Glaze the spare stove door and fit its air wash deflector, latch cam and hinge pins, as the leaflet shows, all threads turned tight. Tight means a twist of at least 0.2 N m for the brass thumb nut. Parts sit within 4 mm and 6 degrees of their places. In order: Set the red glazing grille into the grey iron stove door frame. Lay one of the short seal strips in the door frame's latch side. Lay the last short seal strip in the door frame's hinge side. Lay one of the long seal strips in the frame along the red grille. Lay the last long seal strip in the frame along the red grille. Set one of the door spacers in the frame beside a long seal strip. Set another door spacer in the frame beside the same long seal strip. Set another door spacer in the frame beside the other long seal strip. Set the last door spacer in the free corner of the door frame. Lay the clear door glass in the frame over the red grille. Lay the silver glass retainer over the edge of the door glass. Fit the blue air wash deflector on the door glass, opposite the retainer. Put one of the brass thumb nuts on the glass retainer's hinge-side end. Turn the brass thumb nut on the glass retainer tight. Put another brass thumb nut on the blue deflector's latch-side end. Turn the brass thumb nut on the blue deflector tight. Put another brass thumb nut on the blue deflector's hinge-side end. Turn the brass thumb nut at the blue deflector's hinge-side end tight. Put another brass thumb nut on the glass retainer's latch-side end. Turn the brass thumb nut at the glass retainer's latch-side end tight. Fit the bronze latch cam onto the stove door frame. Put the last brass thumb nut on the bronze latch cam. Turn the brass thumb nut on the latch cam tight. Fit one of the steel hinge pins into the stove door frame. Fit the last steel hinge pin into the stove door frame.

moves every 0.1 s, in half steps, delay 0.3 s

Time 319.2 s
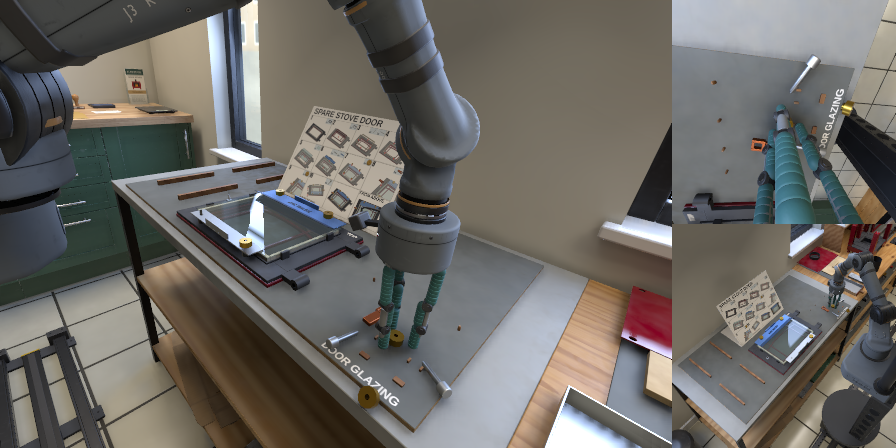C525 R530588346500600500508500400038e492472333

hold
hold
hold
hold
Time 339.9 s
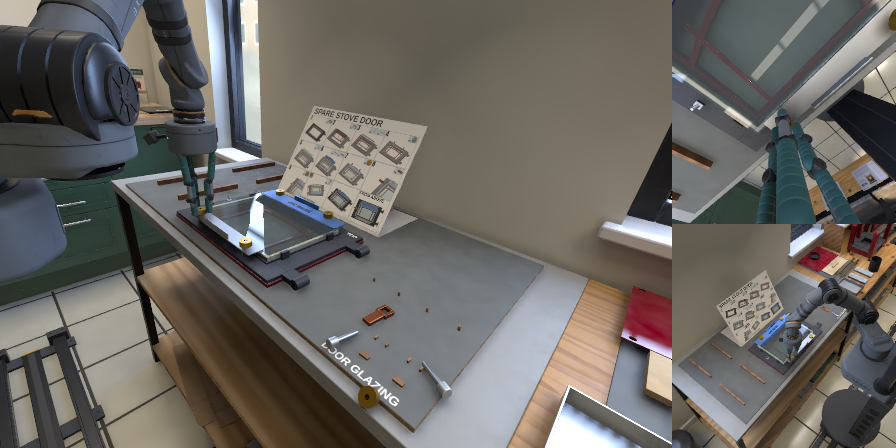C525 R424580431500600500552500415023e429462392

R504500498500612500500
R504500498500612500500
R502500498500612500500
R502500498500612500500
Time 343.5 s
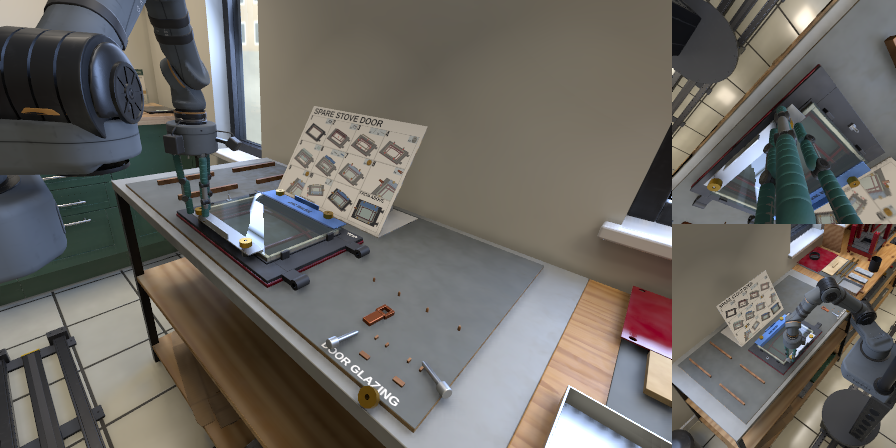C525 R424580431499600500417499556032e429461394

R500500500500498500500
hold
hold
R500500500500546500484
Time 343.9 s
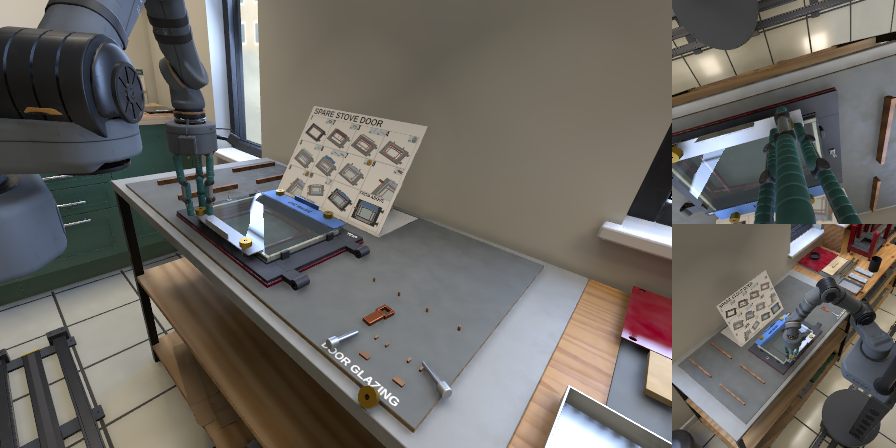C525 R424580431500600500404500529032e429460394

R500500500500592500500
R500500500500612500500
R500500502500610500500e502508496
R500500502500612500500
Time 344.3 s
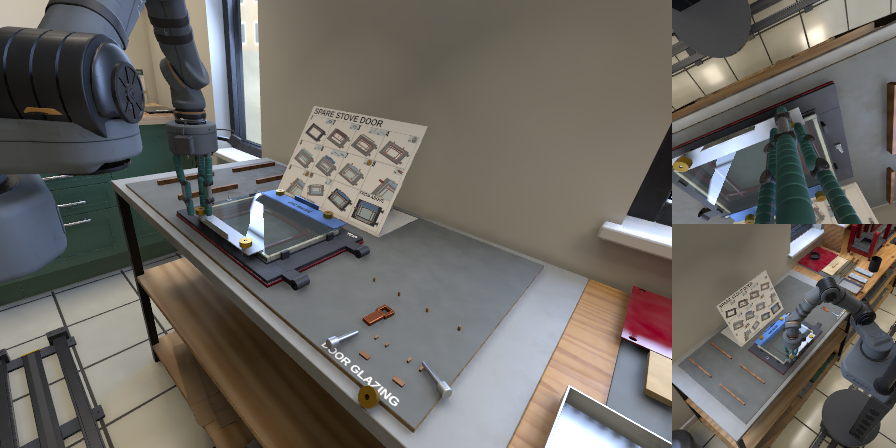C525 R424580431500600500419500559025e429460394

R502500502500612500500
R502500502500612500490
R502500502500610500500
R502500502500610500500
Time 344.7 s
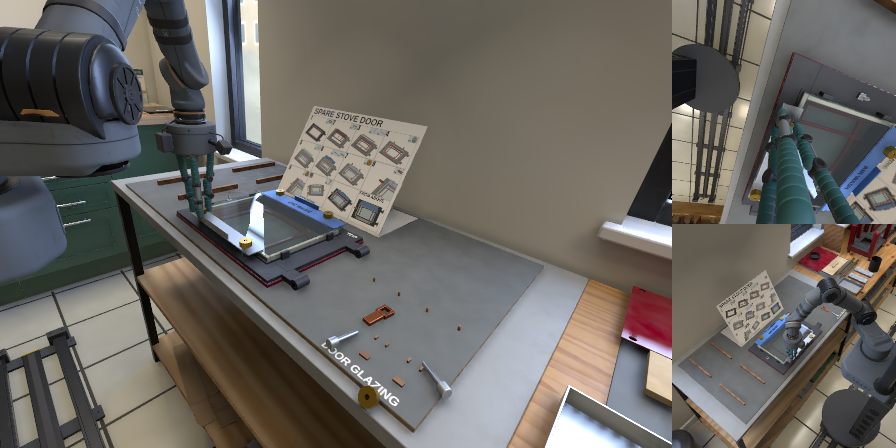C525 R424580431500600500479500598024e429461393

R502500502500612500500
R502500502500612500500
R504500502500612500500e503506494
R504500502500612500500
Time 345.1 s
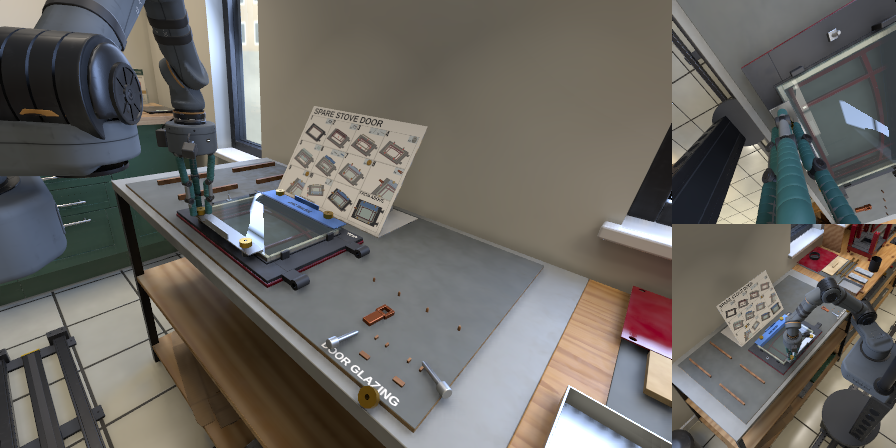C525 R424580431500600500566500575023e429461393

R504500502500610500500
R504500500500610500500
R504500500500612500500
R504500500500612500500
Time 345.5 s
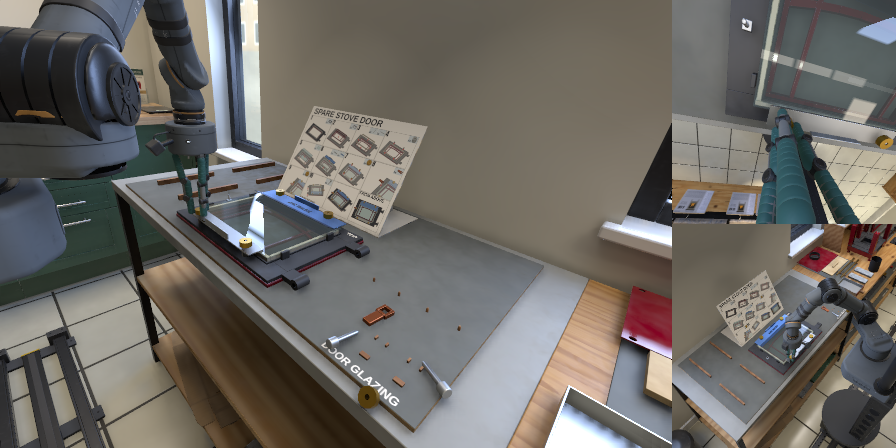C525 R424580431500600500600500502023e429462392

R504500500500612500500
R504500500500612500500e503506492
R504500500500612500500
R504500498500612500500
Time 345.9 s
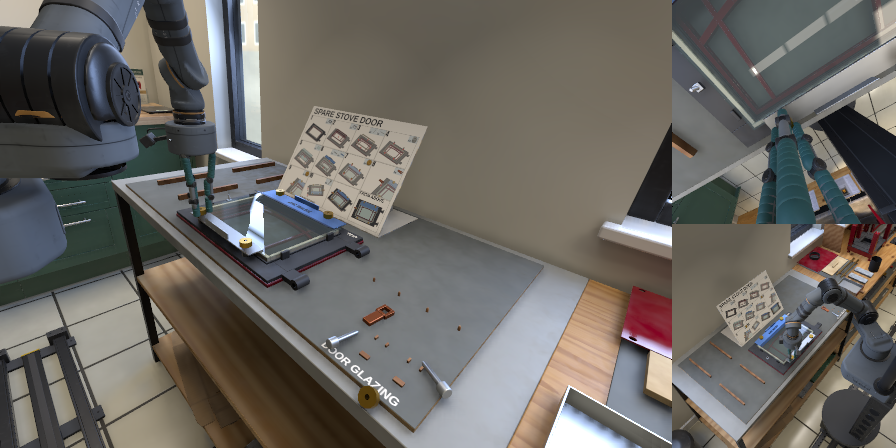C525 R424580431500600500569500428023e429462392

R504500498500612500500
R502500498500612500500
R502500498500612500500
R502500498500612500500
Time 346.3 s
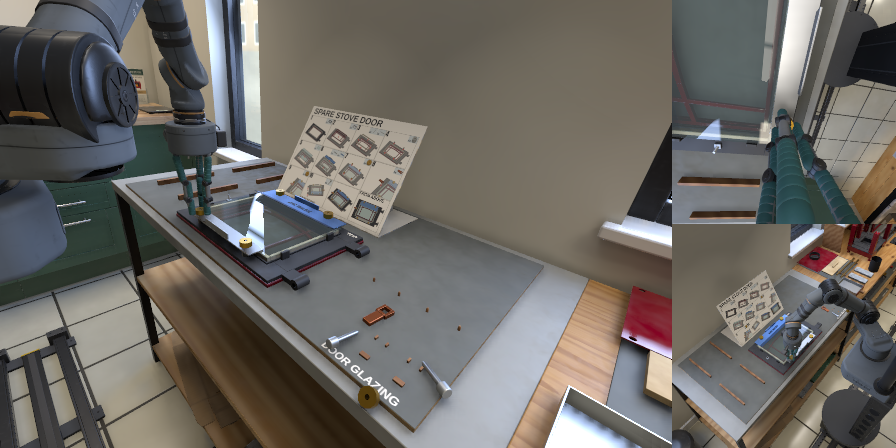C525 R424580431500600500493500400023e429463391

R502500498500612500500e503508494
R502500500500612500500
R502500500500596500510
R502500500500520500509
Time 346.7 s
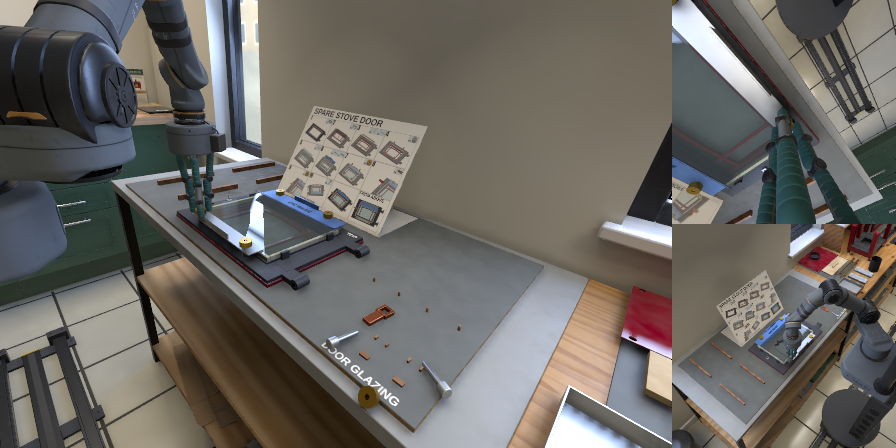C525 R424580431500600500422500438023e429464390

R500500500500436500500
R498500500500396500500
R498500500500388500500
R500500500500388500500
